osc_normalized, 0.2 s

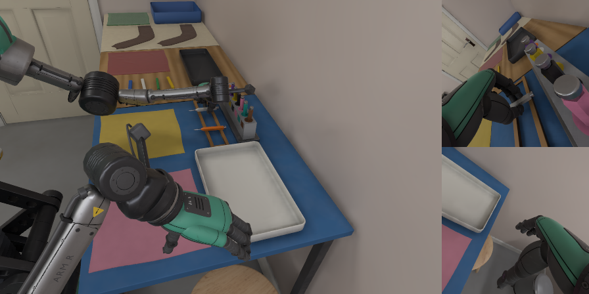R 516 -210 930, 0 0 -100, 100 0 0, 96, tips 15 -12 123, 21 106 124, 4 106 125, -13 107 122, -28 104 102. L 607 379 813, -7 29 -95, 9 -95 -30, 9, tips 15 -34 124, 24 -58 126, 7 -58 125, -10 -40 63, -21 -39 56. Base. Camera 478 -461 1349, 16 75 -64, 98 -17 5

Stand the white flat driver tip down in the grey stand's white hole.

[0.000, 0.000, 0.000, 0.000, 0.000, 0.000, -1.00, 0.000, 0.000, 0.000, 0.000, 0.000, 0.000, 0.000, 0.000, 0.000, 0.000, 0.000, 0.000, 0.000, 0.000, 0.000, 0.031, 0.028, 0.159, -0.056, -0.223, -0.064, 1.00, 0.000, 0.000, 0.000, 0.000, 0.000, 0.000, 0.000, 0.000, 0.000, 0.000, 0.000, -0.008, -0.002, -0.001, -0.008, 0.000, 0.000, 0.000]
